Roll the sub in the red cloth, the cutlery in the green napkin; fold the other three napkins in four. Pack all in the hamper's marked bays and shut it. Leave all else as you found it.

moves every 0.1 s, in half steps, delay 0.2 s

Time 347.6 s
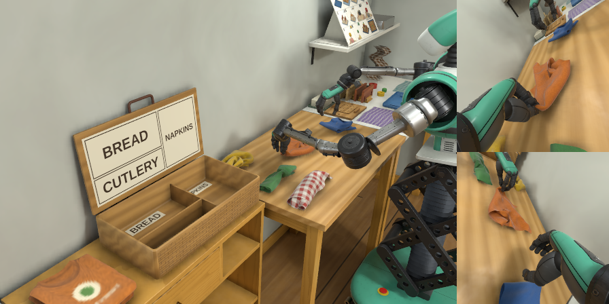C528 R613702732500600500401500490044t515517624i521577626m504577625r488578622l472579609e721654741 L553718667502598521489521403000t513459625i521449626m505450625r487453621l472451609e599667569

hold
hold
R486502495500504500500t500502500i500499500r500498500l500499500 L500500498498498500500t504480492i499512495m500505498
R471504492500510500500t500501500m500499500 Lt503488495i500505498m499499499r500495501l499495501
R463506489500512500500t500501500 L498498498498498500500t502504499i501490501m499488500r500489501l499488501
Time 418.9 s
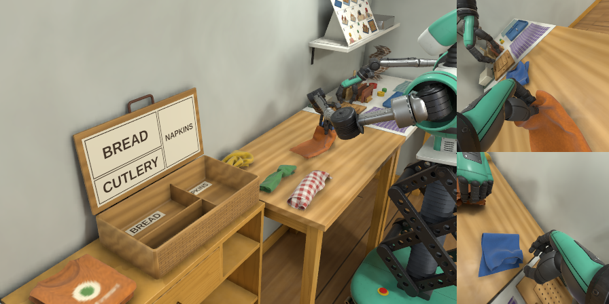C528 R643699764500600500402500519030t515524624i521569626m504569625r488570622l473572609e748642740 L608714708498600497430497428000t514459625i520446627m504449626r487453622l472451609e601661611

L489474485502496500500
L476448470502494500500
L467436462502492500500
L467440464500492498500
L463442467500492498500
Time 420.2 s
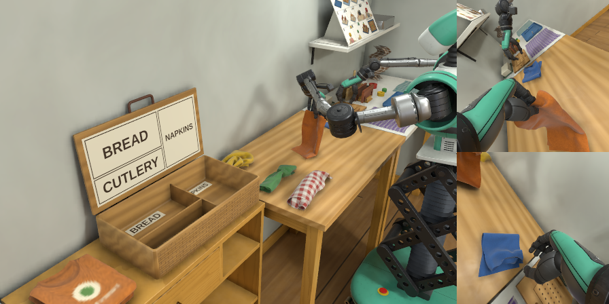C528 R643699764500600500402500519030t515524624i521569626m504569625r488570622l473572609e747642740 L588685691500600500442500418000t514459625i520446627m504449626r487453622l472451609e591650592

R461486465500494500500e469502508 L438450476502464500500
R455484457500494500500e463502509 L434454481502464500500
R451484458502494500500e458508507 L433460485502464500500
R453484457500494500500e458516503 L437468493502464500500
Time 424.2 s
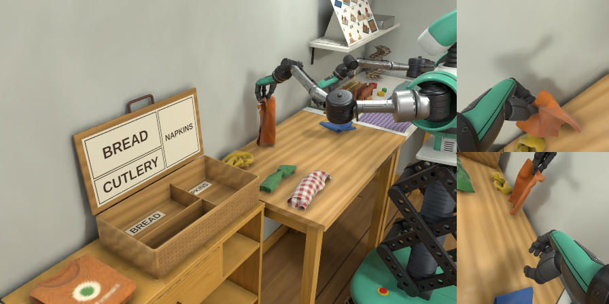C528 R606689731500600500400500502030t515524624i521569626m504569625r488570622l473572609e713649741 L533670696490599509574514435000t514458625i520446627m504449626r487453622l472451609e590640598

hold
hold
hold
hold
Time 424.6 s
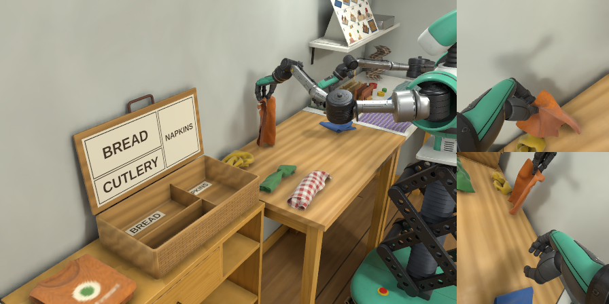C528 R606689731500600500400500502030t515524624i521569626m504569625r488570622l473572609e713649741 L533670696490599509574514435000t514458625i520446627m504449626r487453622l472451609e590640598

hold
L475498490502498502500
L452498477502496504500
L448498472504496506500
L458498475504498506500e497494486
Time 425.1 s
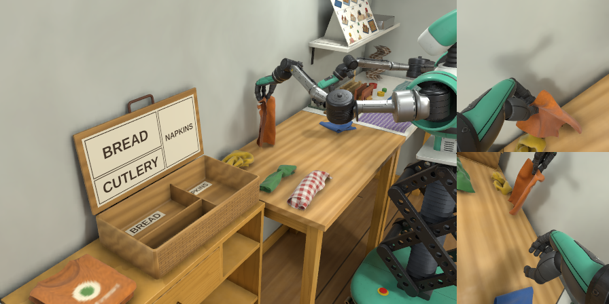C528 R606689731500600500400500502030t515524624i521569626m504569625r488570622l473572609e713649741 L529670694488599510575515436000t514458625i520446627m504449626r487453622l472451609e590640598

L470498480504498506500
L481498485504496506500
L493506486
L503512488
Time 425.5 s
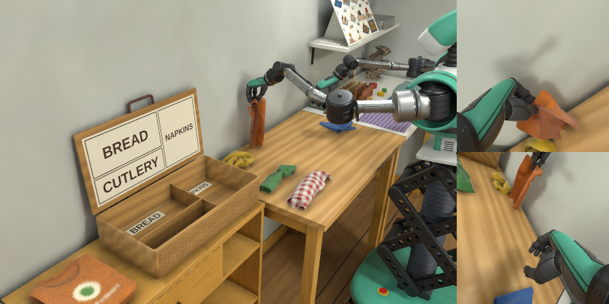C528 R606689731500600500400500502030t515524624i521569626m504569625r488570622l473572609e713649741 L522669690485598512576520437000t514458625i520446627m504449626r487453622l472451609e590639595

L511518487
L517522485
L523520482
L527516480
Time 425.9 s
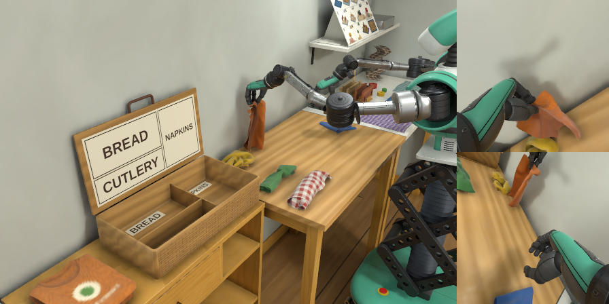C528 R606689731500600500400500502030t515524624i521569626m504569625r488570622l473572609e713649741 L523672688484598513576521438000t514458625i520446627m504449626r487453622l472451609e589642590

L530510478
L532510476
L534510475
L536512475
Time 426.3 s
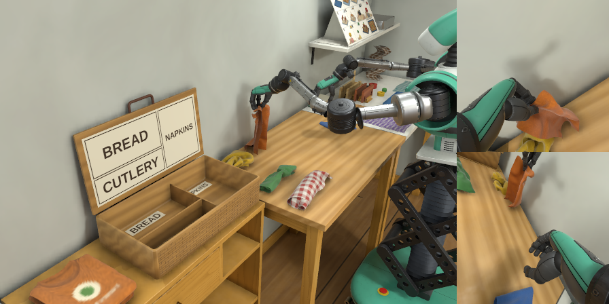C528 R606689731500600500400500502030t515524624i521569626m504569625r488570622l473572609e713649741 L528676683483598513576521438000t514458625i520446627m504449626r487453622l472451609e589644583

L536514475498500498500
L534518473498500496500
L534522475496500494500
L534526475e504500470
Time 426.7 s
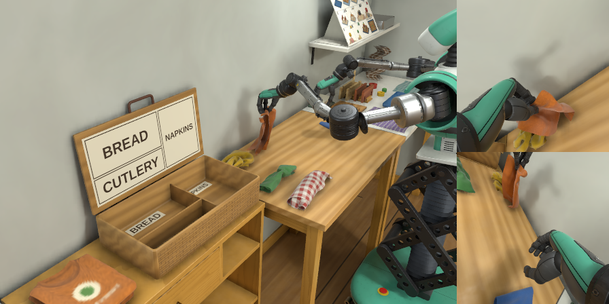C528 R606689731500600500400500502030t515524624i521569626m504569625r488570622l473572609e713649741 L536679677484598513576520438000t514458625i520446627m504449626r487453622l472451609e590646575

L534528475496500496500
L534528473498500494500
L534530475498500494500
L532530478496500494500
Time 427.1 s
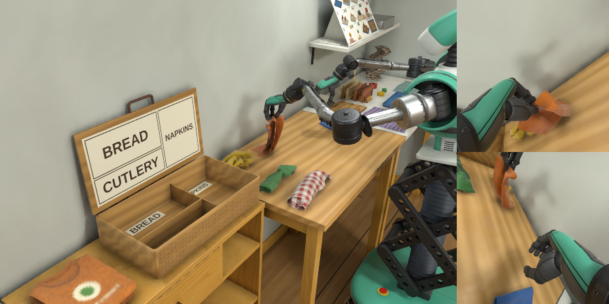C528 R606689731500600500400500502030t515524624i521569626m504569625r488570622l473572609e713649741 L544685672487599510577517438000t514458625i520446627m504449626r487453622l472451609e591646569

L531530480
L529532480498500496500
L526534478498500496500
L529534480498500496500
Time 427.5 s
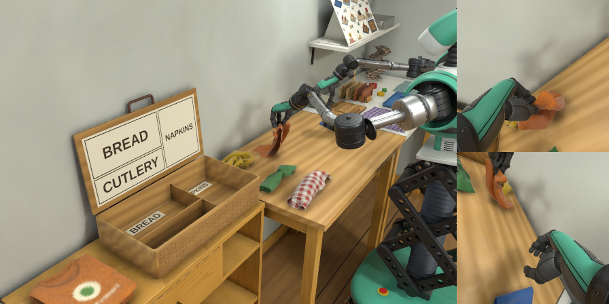C528 R606689731500600500400500502030t515524624i521569626m504569625r488570622l473572609e713649741 L549690668489599508577514438000t514458625i520446627m504449626r487453622l472451609e593648564

L529534480496502496500
L527536482
L525538482498500498500
L523536482498500496500
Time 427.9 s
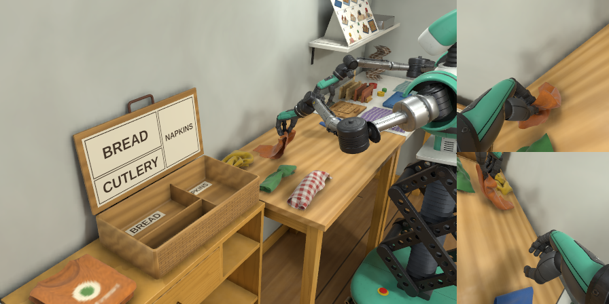C528 R606689731500600500400500502030t515524624i521569626m504569625r488570622l473572609e713649741 L555698664492599506577510437000t514458625i520446627m504449626r487453622l472451609e594650560

L513522489
hold
hold
hold
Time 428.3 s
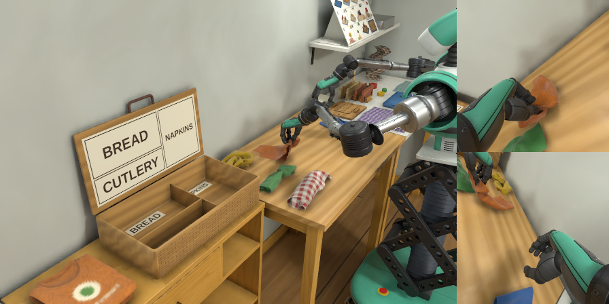C528 R606689731500600500400500502030t515524624i521569626m504569625r488570622l473572609e713649741 L559704661494600505577508437000t514458625i520446627m504448626r487453622l472451609e595651558

hold
hold
L500498500
hold
L500498500
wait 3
R502500502 L485458515500504500500
R504500504 L470418530498510500500e482472527
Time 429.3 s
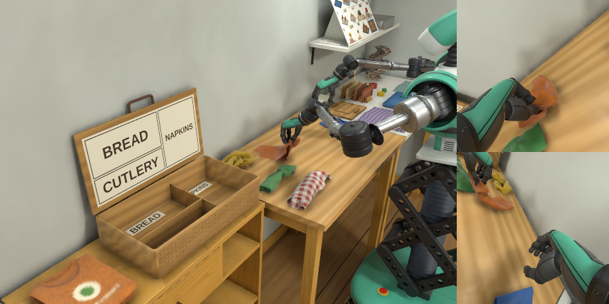C528 R606689731500600500400500502030t515524624i521569626m504569625r488570622l473572609e713649741 L559703661494600505577508437000t514458625i520446627m504448626r487453622l472451609e595651558

R507498508 L466400535498514500500e480464534
R507500510 L474408532498516498500
R507498512 L480414528500514498500
R509500511 L486426523500514498500
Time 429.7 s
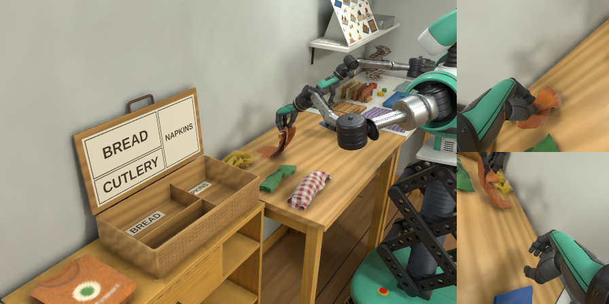C528 R607689732500600500400500502030t515524624i521569626m504569625r488570622l473572609e714649741 L553686667495600505571507430000t514458625i520446627m504449626r487453622l472451609e592645564

R509498511 L493442519498514498500
R509500511500498500500 L501456518498516498500
R511500511500496500500 L509472513498522500500
R513500513500494500500 L519480509500530500500
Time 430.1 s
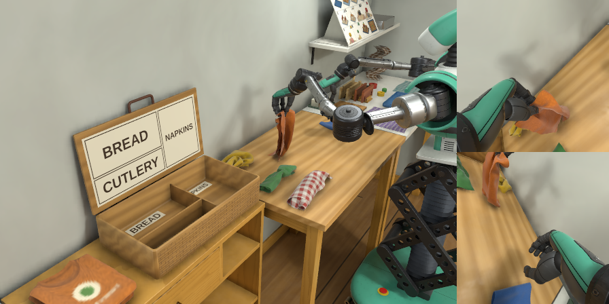C528 R609689735500600500400500502030t515524624i521569626m504569625r488570622l473572609e716649742 L551673671497600504563505423000t514458625i520446627m504448626r487453622l472451609e590642569

R517500515500494500500 L530486504500534500500
R521500514500494500500 L540488501498534500500
R525502514500494500500 L550492498498534498500
R527504516500494500500 L556492494498534498500
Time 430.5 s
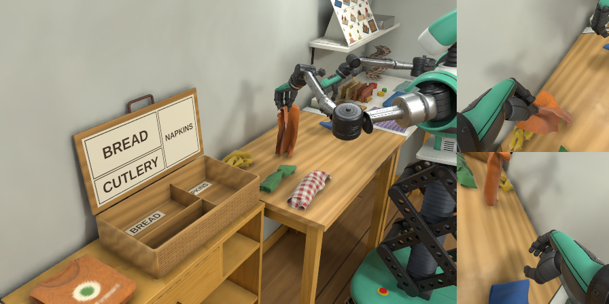C528 R613690738500600500400500497030t515524624i521569626m504569625r488570622l473572609e720648742 L558670673497600503541504409000t514458625i520446627m504448626r487453622l472451609e590641569

R529504516500492500500 L562492491498534498500
R531502516500492500500 L563492489498534498500e503494482
R533504514500494500500e532488504 L565492487498534498500
R533504514500494500500 L565492483498534500500
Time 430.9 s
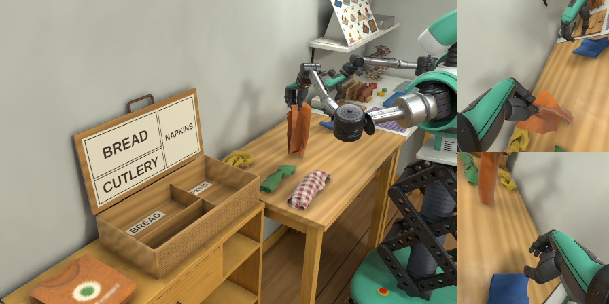C528 R619690741500600500400500492030t515524624i521569626m504569625r488570622l473572609e725648742 L570668671499600502521503402000t514458625i520446627m504448626r487453622l472451609e591641566

R531504516500494500500 L565494481498534498500
R531504514500492500500 L561498479498534498500
R531504514500492500500 L555498478498534498500
R531504512500494500500 L548498476498534498500
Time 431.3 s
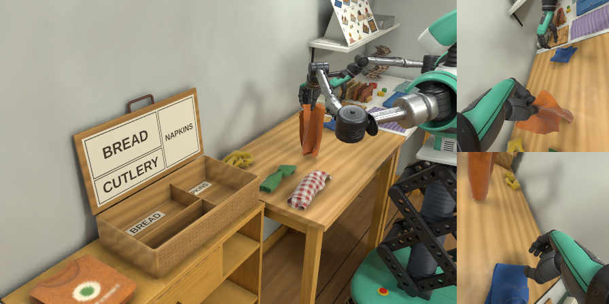C528 R626691744500600500401500487030t515524624i521569626m504569625r488570622l473572609e732646743 L584667667499600501493501400000t514458625i520446627m504448626r487453622l472451609e591641562

R529504512500492500500 L544500473498530498500
R527504510500490500500 L542500471498526498500
R525504510500490500500 L542500469500524498500
R525504508500492500500 L544500469500524500500
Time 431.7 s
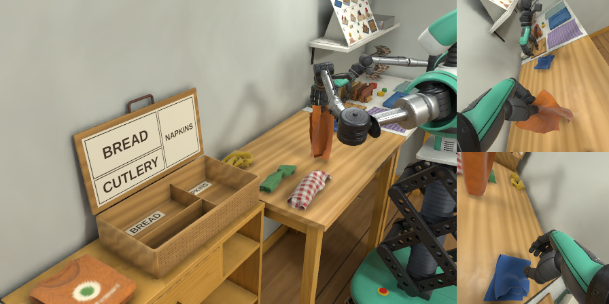C528 R632692746499600500402499481030t515524624i521569626m504569625r488570622l473572609e737645742 L594667661500600500472500404000t513458625i520446627m504448626r487453622l472451609e593641559

R527504508500492498500 L544502469500524500500
R527504506500492498500 L540500471498524500500
R516502505500494500500 L525502480
L508500493500506498500
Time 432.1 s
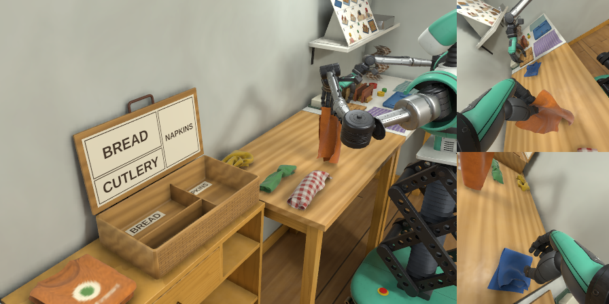C528 R637693748500600500403500476030t515524624i521569626m504569625r488570622l473572609e741644742 L601668656499600500458500409000t513458625i520446627m504448626r487453622l472451609e594641554

L500500500
hold
hold
hold
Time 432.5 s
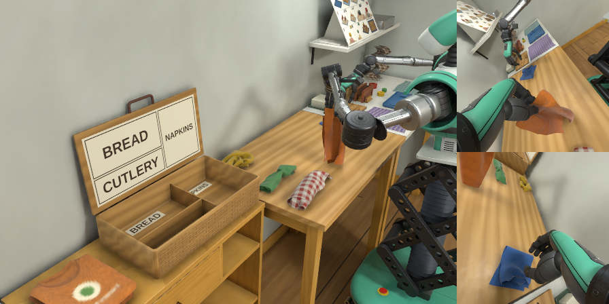C528 R637693748499600500403500474030t515524624i521569626m504569625r488570622l473572609e742644742 L602668655500600500456500410000t513458625i520446627m504448626r487453622l472451609e595641553

R514502503500496500500 L513500491500510500500
R527504506500492500500 L525502482500518500500e503492490
R535506507500490500500 L527502480500524500500
R541506509500490500500 L519504487500522500500
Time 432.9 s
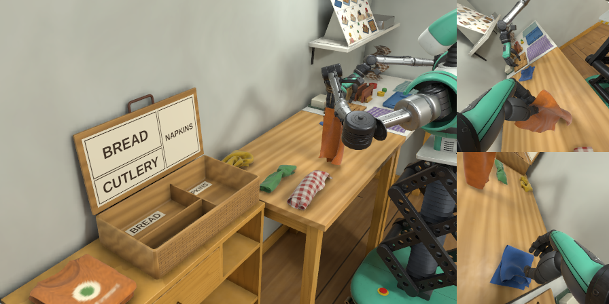C528 R640694748500600500404500472030t515524624i521569626m504569625r488570622l473572609e744643741 L605668653500600500450500413000t513458625i520446627m504448626r487453622l472451609e595641552

R555510512498486504500 L514510495500514500500
R569514515497480508500 L512516503
R569514513495476508500 L515522511
R559510512495478508500 L517524517
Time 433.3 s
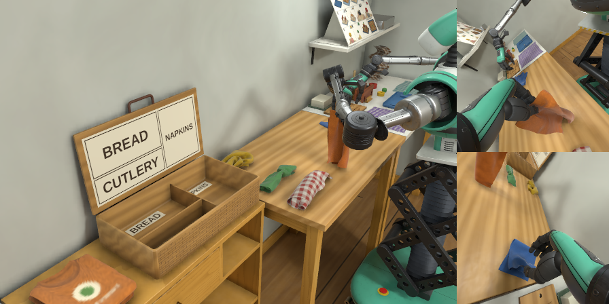C528 R653696751496600499409495460030t515524624i521569626m504569625r488570622l473572609e752640739 L608671652500600501441500419000t513458625i520446627m504448626r487453622l472451609e595641552

R535506507496486506500 L518522521
L518518525
L520516529
L522514532
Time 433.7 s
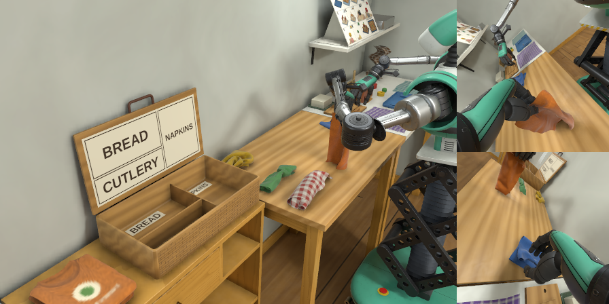C528 R659697752492600496413491452030t515524624i521569626m504569625r488570622l473572609e757637737 L612675657500600500441500419000t513458625i520446627m504448626r487453622l472451609e594644556

L525514534500500500500
R502500500 L527516536
L527520536
L527524536
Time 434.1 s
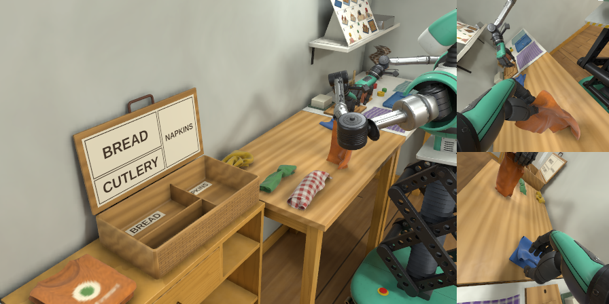C528 R659697752492600496413491452030t515524624i521569626m504569625r488570622l473572609e757637737 L618679664500600500441500419000t513458625i520446627m504448626r487453622l472451609e592647564

L527530536
L529534536
L529536538
L529538538e501516540
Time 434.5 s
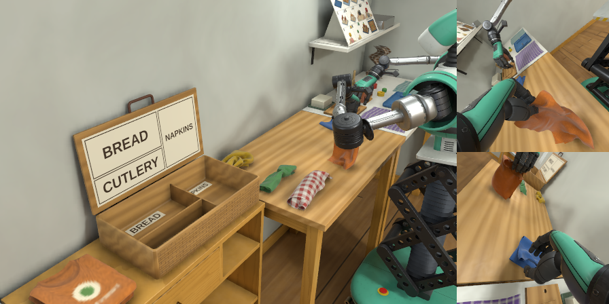C528 R659697752492600496413491452030t515524624i521569626m504569625r488570622l473572609e757637737 L623684671500600500441500419000t513458625i520446627m504448626r487453622l472451609e592650572

L529538540e501514540
L529540540
L529542538
L527544536
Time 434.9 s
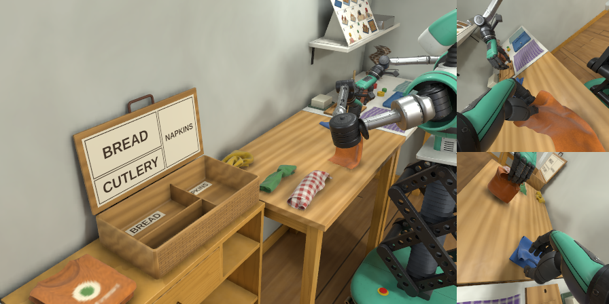C528 R659697752492600496413491452030t515524624i521569626m504569625r488570622l473572609e757637737 L629693679500600500441500419000t513458625i520446627m504448626r487453622l472451609e592654580

L527544538
L529548538
L529550538
L529550538
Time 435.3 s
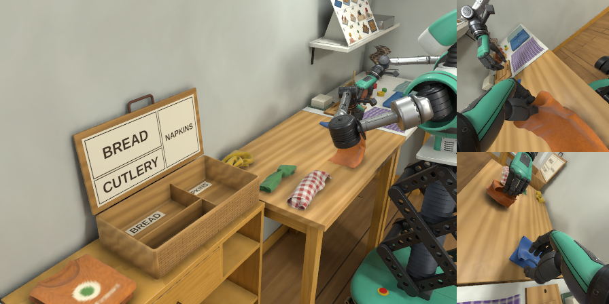C528 R659697752492600496413491452030t515524624i521569626m504569625r488570622l473572609e757637737 L635704688500600500441500419000t513458625i520446627m504448626r487453622l472451609e594659589

L529552538
L527550536
L516534521
L505512508
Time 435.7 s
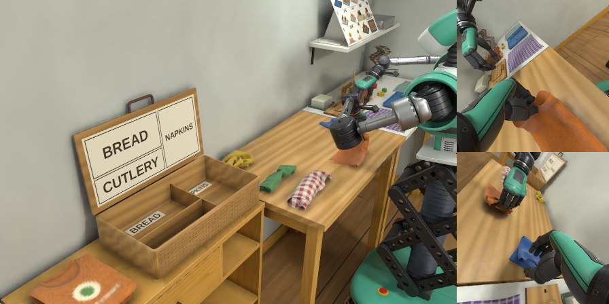C528 R659697752492600496413491452030t515524624i521569626m504569625r488570622l473572609e757637737 L641714696500600500441500419000t513458625i520446627m504448626r487453622l472451609e598665597

hold
hold
hold
R501506480496492506500t500502500i500496500m500497500r500497500l500497500 L495480490506500496500
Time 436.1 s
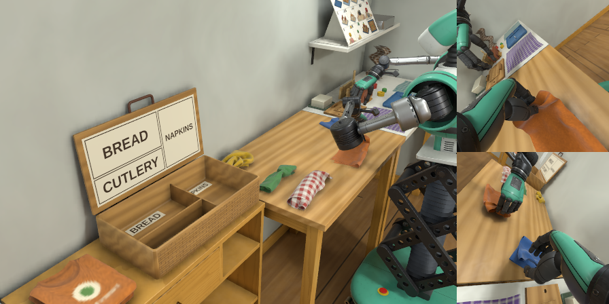C528 R659697752492600496413491452030t515524624i521569626m504569625r488570622l473572609e757637737 L641715696500600500441500419000t513458625i520446627m504448626r487453622l472451609e599665598

R501512460493486511500t500504500i500494500m500495500r500495500l500495500 L491462481510500493500
R500514446491484513500i500494500m500494500r500495500l500495500 L486458473513500491500
R500516444491484513500t500504501i500494500m500494500r500495500l500495500 L486466471513500491500e488490451
R500516442491484513500t500503501i500494500m500494500r500495500l500495500 L484476471513500489500
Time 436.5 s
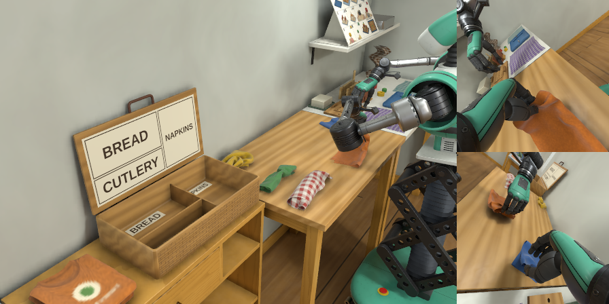C528 R659699745487599491417484446022t515527624i521564626m504565626r488565622l473567609e758637737 L639709693504600506441507419000t513458625i520446627m504448626r487453622l472451609e597665592

R500518440491484513500t500504500i500494500m500494500r500495500l500496500 L484484471513500489500
R499518434491486513500t500506500r500495500l500496500 L484494467513500489500
R499518430491488511500t500506500l500496500 L483500465515500489500
R499520426491490511500t500502499i500499499m500499499 L481506463519500487500
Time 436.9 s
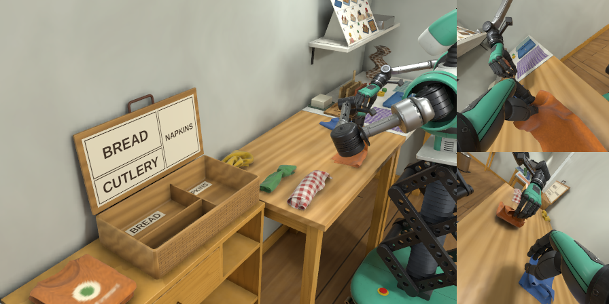C528 R658702732479596483426473439010t515532625i521557626m504557626r488559622l472562609e759638736 L636705687511598516442520421000t513458625i520446627m504448626r487453622l472451609e596664580

R498520424489488511500t500503500m500499500 L483510461519500487500
R496520424489488511500t500502500 L481512461517500487500
R495520428491490511500 L483512465517500487500
R493522434493492509500i500500501 L484514469515500487500
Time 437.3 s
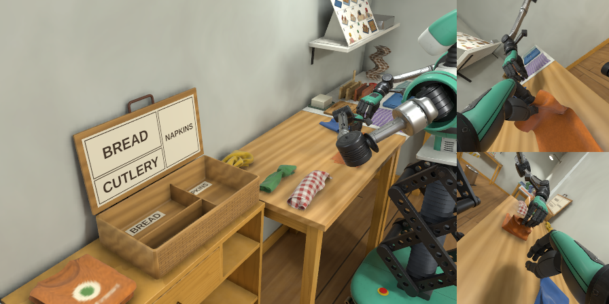C528 R657707716474593474434463435004t515536625i521556625m504556626r488557622l472559609e759640736 L633707680520594529445535424000t513458625i520446627m504448626r487453622l472451609e599666566

R491520438494494504500e486518503 L484514471513500489500
R490520441496496502500e484518503 L484516473513500491500
R488520443496496504500e484522503 L486518473513500491500
R488522447496496504500 L486520475513500491500
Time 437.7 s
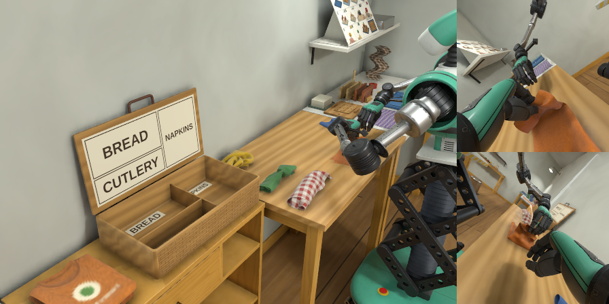C528 R655711702471591469438458434004t515537625i521556626m504556626r488557622l472559609e757644737 L630710674527588538448547429000t513458625i520446627m504448626r487453622l472451609e604668557

R486522449496498504500 L488522477511502491500
R486522453496498502500 L489524481511502491500
R487520457496496502500 L489524483511500491500
R492512475 L493516490508500493500
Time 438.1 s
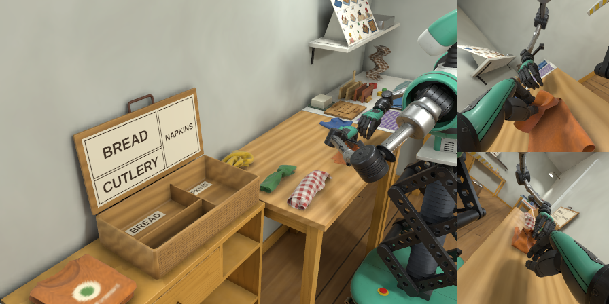C528 R652716690469589465441454434004t515537625i521556626m504556626r488557622l472559609e753650737 L627715669534582547452558434000t513458625i520446627m504448626r487453622l472451609e608671552

R497504490 L498506496
hold
hold
hold
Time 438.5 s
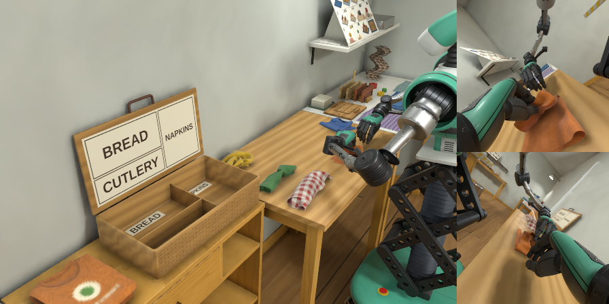C528 R651718688469588465442453433004t515537625i521556626m504556626r488557622l472559609e751653737 L626716668536580549453560436000t513458625i520446627m504448626r487453622l472451609e610673551

hold
R477500482
R453502465
R443502458
R447502462
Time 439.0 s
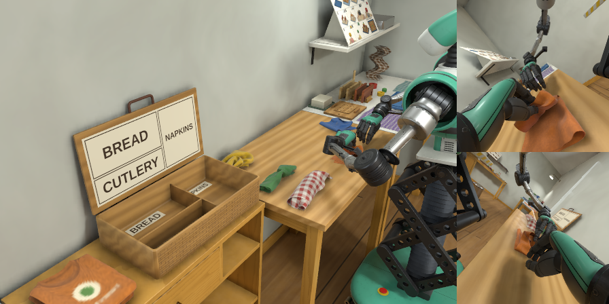C528 R648718685469588464442453433004t515537625i521556626m504556626r488557622l472559609e747656737 L627716668536580549453560436000t513458625i520446627m504448626r487453622l472451609e610673551

R457500467
R472498474e466508502
R485498485e482500501
Re494500500
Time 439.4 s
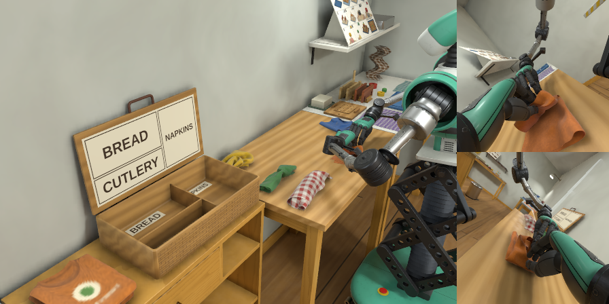C528 R637719678470588465442453433004t515537625i521556626m504556626r488557622l472559609e738661737 L626716668536580548453560436000t513458625i520446627m504448626r487453622l472451609e610673551

hold
Lt505473488i500518493m501509496
Rm500501500 Lt504481493i500514495m501507497
Lt502485495i498511496m501506498
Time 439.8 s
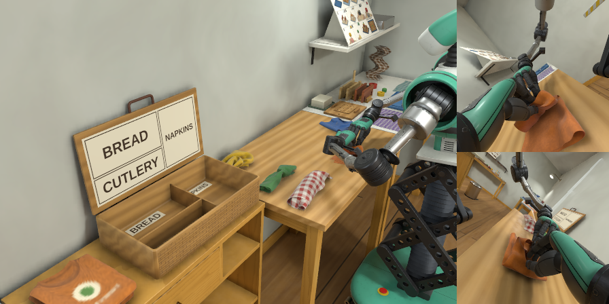C528 R637718677469588465442453433003t515537625i521556626m504556626r488557622l472559609e737661737 L626716668536580548453560436000t514457625i522446627m504448626r487453622l472451609e610673551

Lm500505497
R498500496 L500500500498500502500t501492496i499506497m500501498r500496500l499495501
R493500490 L500500498t501505499i499497499m500492499r499486501l499489501
R491500489 L498498496496500502500t501513500i499490499m500489500r500484500l500485501
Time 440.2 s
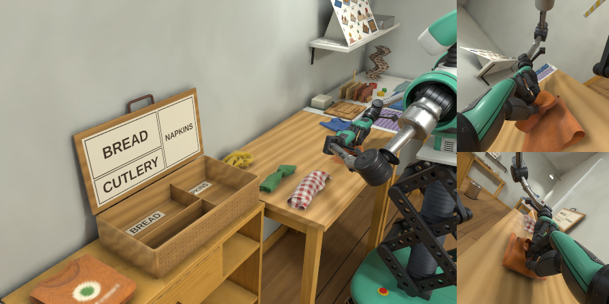C528 R636718677469588465442453433004t515537625i521556626m504556625r488557622l472559609e737661737 L626716668535580548453560435000t514457625i522445627m503448626r487452622l472450609e610673551

R493500488 L500498496496500502500t500514500i499488499m500490500r501490499l500489500
R493502488 L502498496496500502500t500510500i500492499m500488501r501493499l501494499
R493502490m500504501 L502498494496502502500t500504500m501484502l501496499
R493502490m500506502 L500498494496502504500m501482502
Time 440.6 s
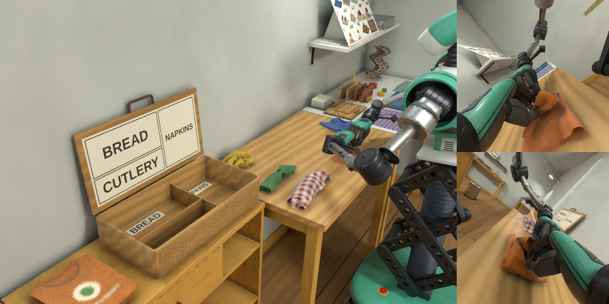C528 R635718675469588465442453434002t515537625i521556626m504553624r488557622l472559609e736661737 L625716667534582547452558434014t515470624i521435625m504445623r488437621l472436610e610671550

R491502491m500507502 L499498492494502504500i500500501m501483503l500498500
R489502489 L501498490494502504500m501486503
R487500489m499508502 L501498490496504504500m501487503e492484497
R485502485 L499498488494504506500
